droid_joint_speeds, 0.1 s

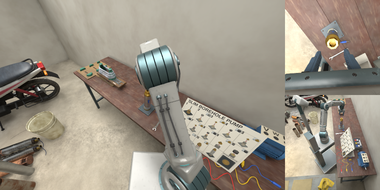R joints -42 31 -38 88 20 67 154, 578 150 315, 0 0 -100, 45 -89 0, 56. Torso joints 602. Base. Camera 3 155 793, 68 4 -73, 6 -100 0

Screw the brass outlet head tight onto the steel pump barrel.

done
